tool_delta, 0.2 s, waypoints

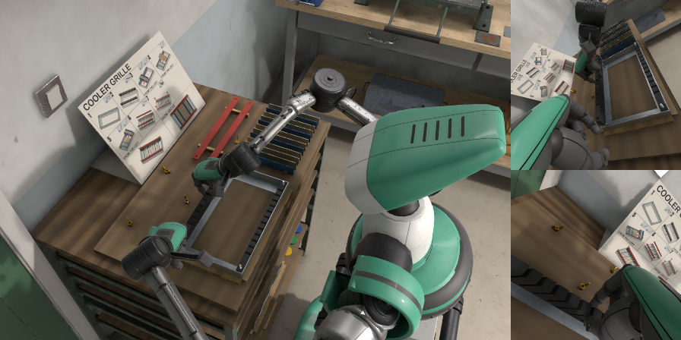R -122 985 775, -3 100 6, -90 -5 43, 4, tips 15 33 124, 16 58 126, 7 45 63, -10 43 56, -22 42 51. L -156 880 512, 2 100 5, -8 6 -100, 12, tips 15 -28 124, 15 -66 126, 7 -44 74, -10 -40 66, -21 -39 60. Base. Camera 1080, 1 75 66, 100 -1 0

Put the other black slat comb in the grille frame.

R501500500500501500496t501519493i503480492m500500500r500499500l501500500 L500500500500500500501t500500500i500500500m500500500r500500500l500500500 B500500500
